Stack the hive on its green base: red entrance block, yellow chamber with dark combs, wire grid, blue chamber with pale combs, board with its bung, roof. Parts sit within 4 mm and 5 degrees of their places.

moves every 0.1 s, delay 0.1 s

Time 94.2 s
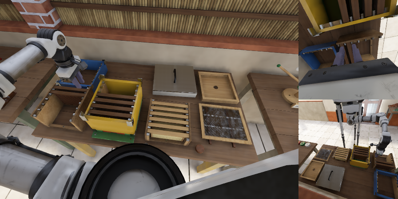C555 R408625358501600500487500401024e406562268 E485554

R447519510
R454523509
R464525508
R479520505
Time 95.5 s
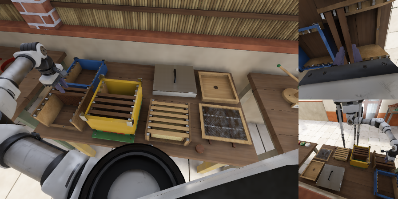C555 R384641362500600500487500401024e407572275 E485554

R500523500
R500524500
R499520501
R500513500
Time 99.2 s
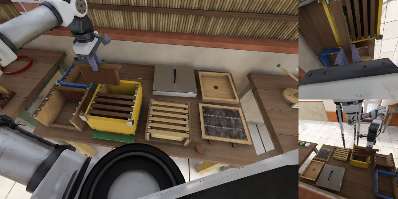C555 R447598358500600500487500401019e412546275 E485554

R526507498
R511508499
R501506500
hold
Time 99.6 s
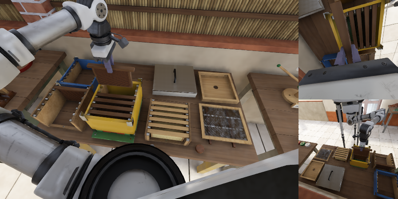C555 R457601357500600500487500401019e413547278 E485554

hold
hold
hold
R500508500
R499519500500501501500
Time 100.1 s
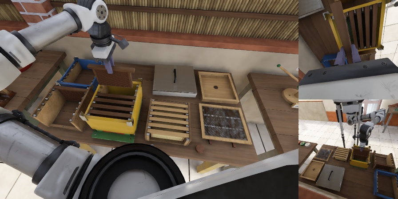C555 R456601357500600500487500401019e413547277 E485554

R499535500500501502500
R499547500500500502500
R499553500
R499553500500500501500
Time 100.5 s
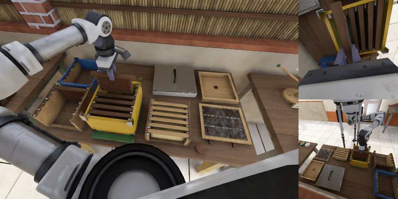C555 R456617357498600500487500401019e411555279 E485554

R500544500
R500533500501500501500
R500520500501500501500
R500512500
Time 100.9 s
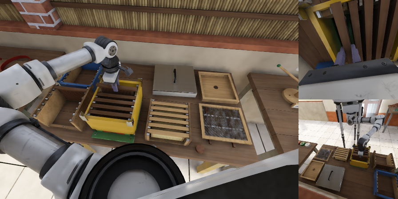C555 R456634357496600501487500401019e410561281 E485554

R501506500
R502504500
R502505500500500499500
R501506500499500498500
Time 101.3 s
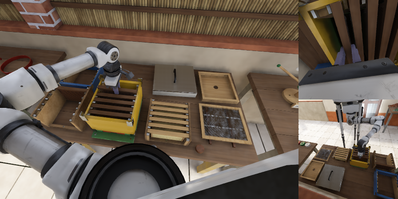C555 R456637357496600501487500401019e410562281 E485554

R499507500499500497500
R499507500
R499505500500500498500
R500502500
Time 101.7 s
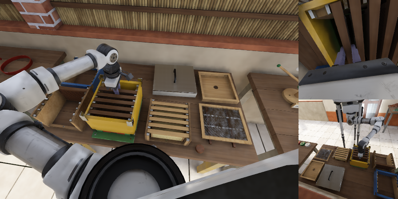C555 R456640357499600500487500401019e410565281 E485554

hold
hold
R500500500500500500510
R500500500500500500505
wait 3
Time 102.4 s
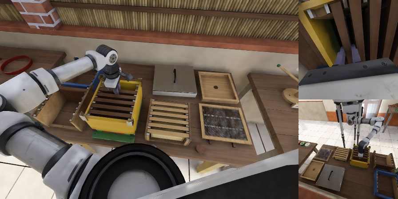C555 R456640357500600500487500401024e410565281 E485554

hold
R500496500
R500488500
R500475500
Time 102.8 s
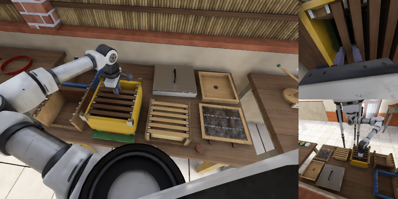C555 R456638357500600500487500401024e410564281 E485554

R500461500
R494456501
R482461503
R467475506
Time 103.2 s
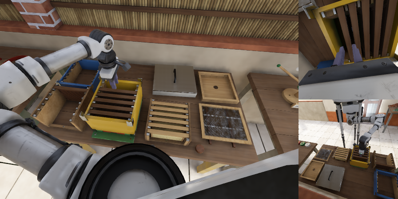C555 R453622358500600500486500401024e410556278 E485554

R454492508
R446503510
R443507511
R444507511
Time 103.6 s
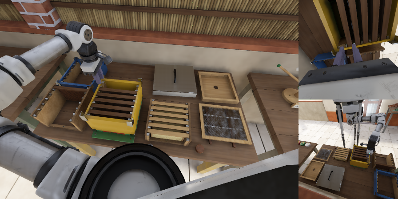C555 R432621362501600500487500401024e409558274 E485554

R444509511
R444512510
R445515510
R446516511
